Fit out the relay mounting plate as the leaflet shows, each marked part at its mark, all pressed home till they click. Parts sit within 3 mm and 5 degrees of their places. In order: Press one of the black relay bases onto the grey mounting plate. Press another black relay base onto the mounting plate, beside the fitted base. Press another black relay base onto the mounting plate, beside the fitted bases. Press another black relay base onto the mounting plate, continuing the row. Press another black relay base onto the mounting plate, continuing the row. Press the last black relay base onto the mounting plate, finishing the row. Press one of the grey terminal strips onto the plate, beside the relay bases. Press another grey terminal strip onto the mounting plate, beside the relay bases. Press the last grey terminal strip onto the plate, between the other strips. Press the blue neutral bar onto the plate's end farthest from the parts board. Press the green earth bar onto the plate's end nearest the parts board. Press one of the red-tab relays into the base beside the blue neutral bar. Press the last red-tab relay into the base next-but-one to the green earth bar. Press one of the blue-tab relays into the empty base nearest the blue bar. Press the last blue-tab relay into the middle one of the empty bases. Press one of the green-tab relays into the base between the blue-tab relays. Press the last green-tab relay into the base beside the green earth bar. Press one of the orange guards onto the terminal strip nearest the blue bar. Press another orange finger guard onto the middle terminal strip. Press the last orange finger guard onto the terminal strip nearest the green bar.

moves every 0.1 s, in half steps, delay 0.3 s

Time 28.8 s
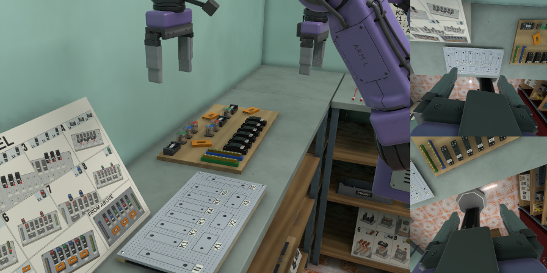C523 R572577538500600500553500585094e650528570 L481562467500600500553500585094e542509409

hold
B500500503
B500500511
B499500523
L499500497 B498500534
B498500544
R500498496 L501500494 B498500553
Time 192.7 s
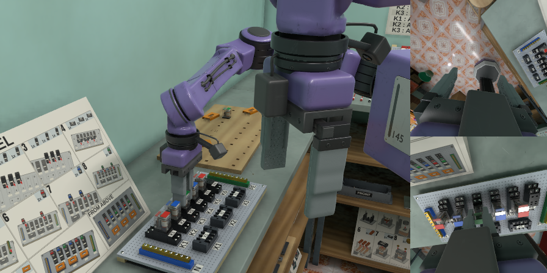C523 R487627449499600500541501591020e530558520 L522562350500600500472500596094e605509357

hold
R500498500
hold
hold
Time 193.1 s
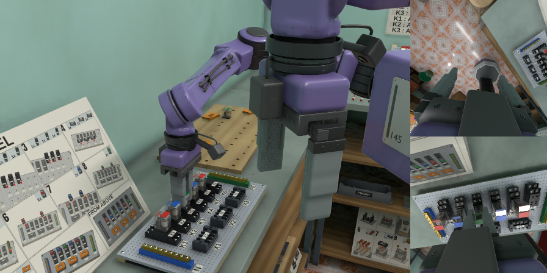C523 R487627449500600500541500591020e530558520 L521562350500600500472500596094e605509357

R500498500500500500511
hold
hold
hold
R500488500e501500503
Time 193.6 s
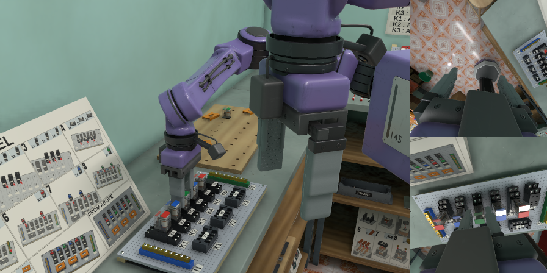C523 R487627449500600500541500591031e530558520 L521562350500600500472500596094e605509357

R500464500e503490503
R503440512e509478515
R507426536e517468534
R515436568e528476563
R522462600e537492587
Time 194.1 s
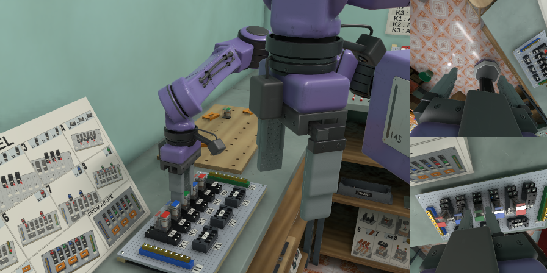C523 R487623450500600500541500591031e530557520 L521562350500600500472500596094e605509357

R526488622501498498500e547508603
R526502631e555516605
R528506632e565520602
R529506630e570528596
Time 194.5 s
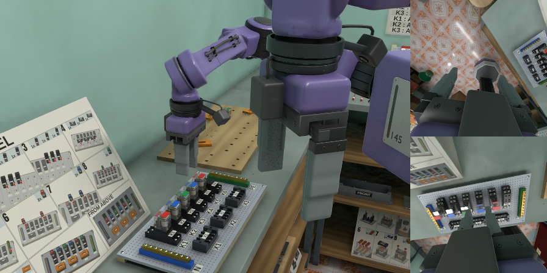C523 R489613463499600499541501591031e535553531 L521562350500600500472500596094e605509357

R529506630501498498500
R528506632
R528508632
R528508632503498499500
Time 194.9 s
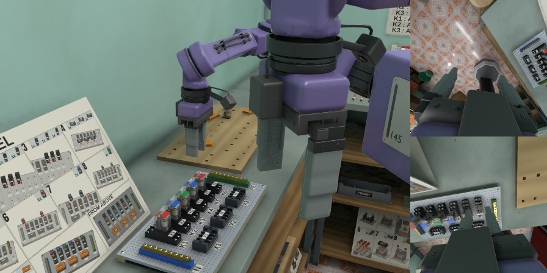C523 R494614486500600499540501592031e546557550 L521562350500600500472500596094e605509357

R528508632
R528506632
R528506632
R527506629
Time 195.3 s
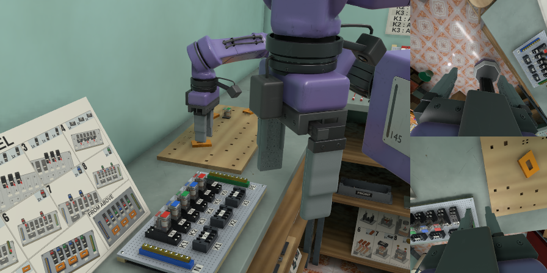C523 R499615510499600499538501592031e561563564 L521562350500600500472500596094e605509357

R527508629501498498500
R528506632
R528506632
R528506632
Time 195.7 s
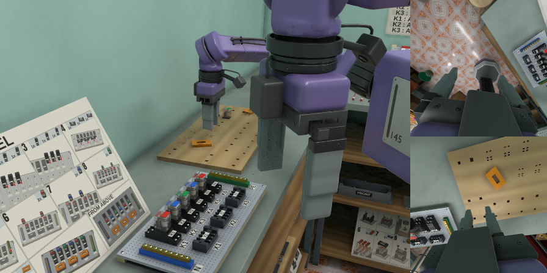C523 R504616534499600500538501592031e576572571 L521562350500600500472500596094e605509357

R528506632502498501500
R528508632
R528506632
R528506632
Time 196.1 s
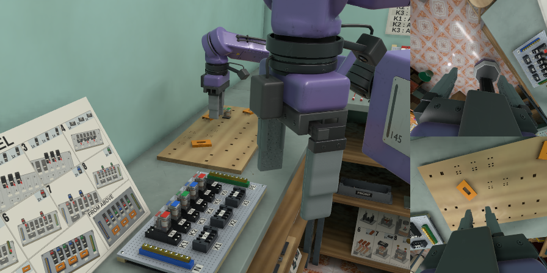C523 R509617557500600499537501593031e588579574 L521562350500600500472500596094e605509357

R528506632501498498500
R528506632
R527512629503498499500
R527522624
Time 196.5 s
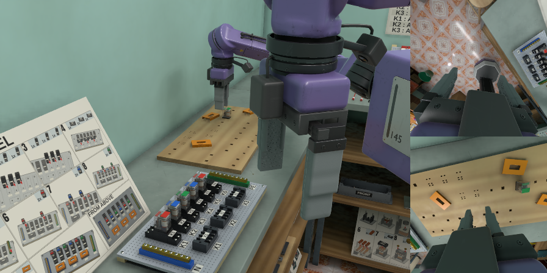C523 R513618581499600499536501593031e594583574 L521562350500600500472500596094e605509357

R522534600
R515542568
R507538536
R504522515
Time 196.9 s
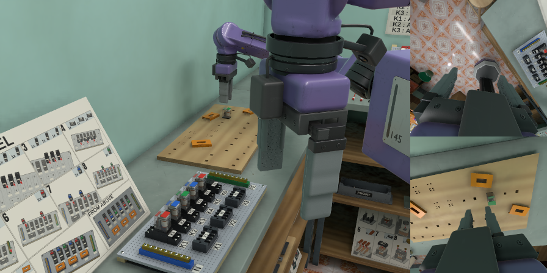C523 R518620604500600499535501594031e594584574 L521562350500600500472500596094e605509357

hold
hold
R500500500
hold
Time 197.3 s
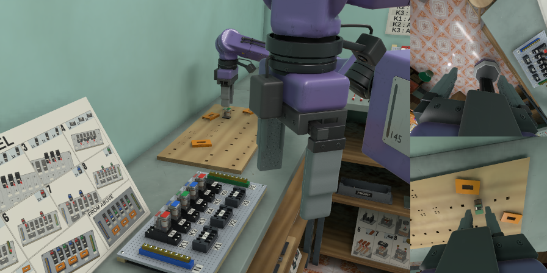C523 R519626611500600500535500594031e593585573 L521562350500600500472500596094e605509357

R500512500
R500530500
R500544500
R500546500
R500534500
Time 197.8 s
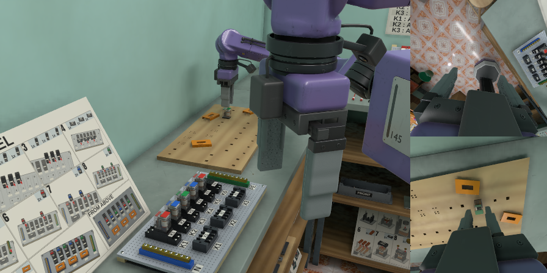C523 R519627611500600500535500594031e593585573 L521562350500600500472500596094e605509357

hold
R500504500
hold
R500500500500500500469
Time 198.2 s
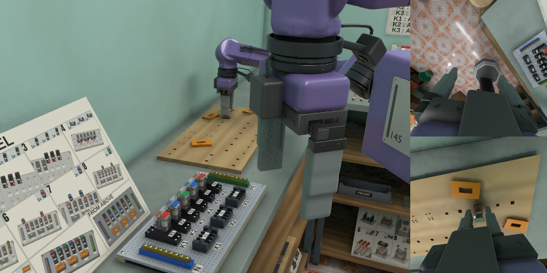C523 R519635611500600500535500594031e594586573 L521562350500600500472500596094e605509357

hold
hold
hold
hold
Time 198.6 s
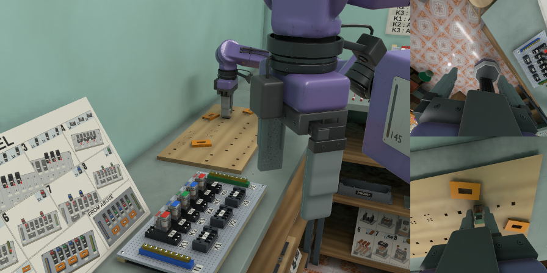C523 R519635611500600500535500594020e594586573 L521562350500600500472500596094e605509357

hold
R500486500
R501468498
R500440496
R500418487e495488502
R493408462
R488414431
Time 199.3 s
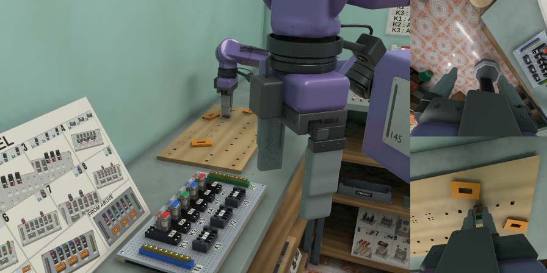C523 R519633611500600500535500594020e594586573 L521562350500600500472500596094e605509357

R484440400
R483468382
R481488373498502499500
R480496370
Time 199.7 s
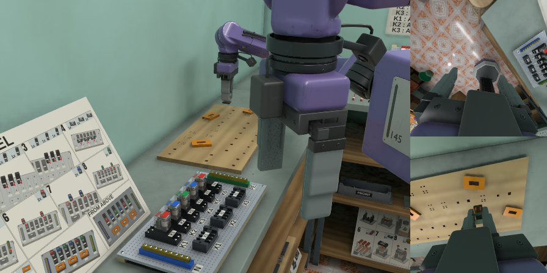C523 R518618605499600500535500594020e594583574 L521562350500600500472500596094e605509357

R481498368
R481498368498502499500e482488501
R482498366e476488500
R481498368498502499500e463482499
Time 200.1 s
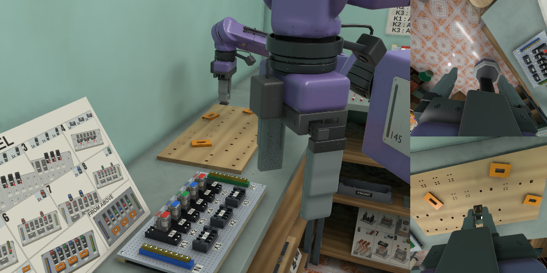C523 R515613583499600501536499593020e596581574 L521562350500600500472500596094e605509357

R481498368498502499500e455478497
R481498368
R481498368498502499500
R482498366 L500500500
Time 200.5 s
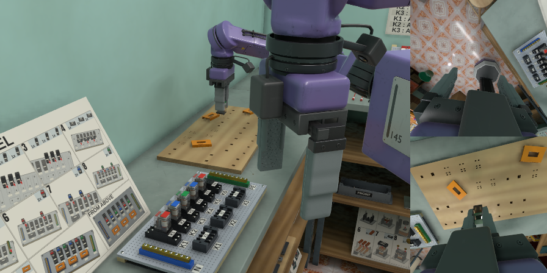C523 R512613559500600501537499593020e592578574 L521562350500600500472500596094e605509357

R482498366497502501500
R481498368
R481498368497502501500
R481498368
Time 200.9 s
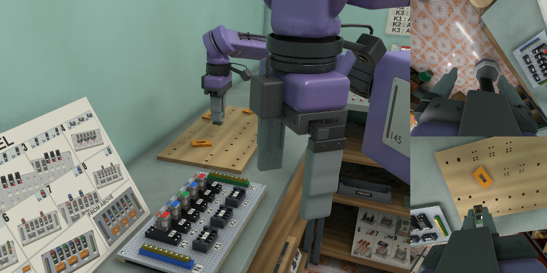C523 R508613535500600501538499592020e581573573 L521562350500600500472500596094e605510357

R481498368498502499500
R481498368
R481500373499502502500
R483504380499502502500
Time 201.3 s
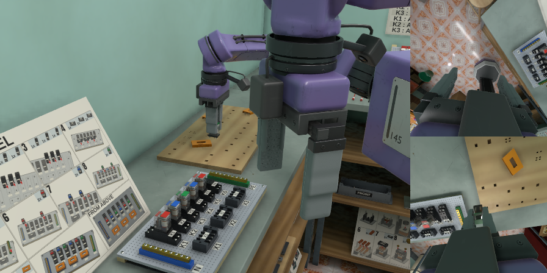C523 R505612512500600500539500592020e567567567 L521562350500600500472500596094e605510357

R487512404
R491518432
R494516464
R498508486
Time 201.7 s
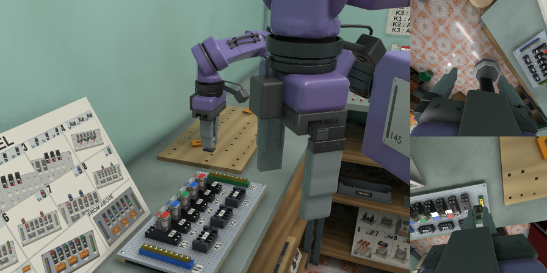C523 R501612489500600501540499592020e551560556 L521562350500600500472500596094e605510357

hold
hold
hold
R500512500
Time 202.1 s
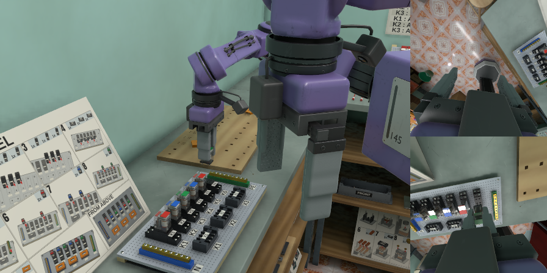C523 R500615480500600500540500592020e546558550 L521562350500600500472500596094e605510357

R500526500
R502540501
R500544500
R500540500e498520504
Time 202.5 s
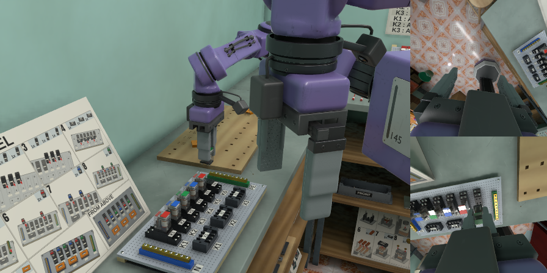C523 R500615480500600500540500592020e546558550 L521562350500600500472500596094e605510357

R500530500
R500522500
R502520501
R501518498
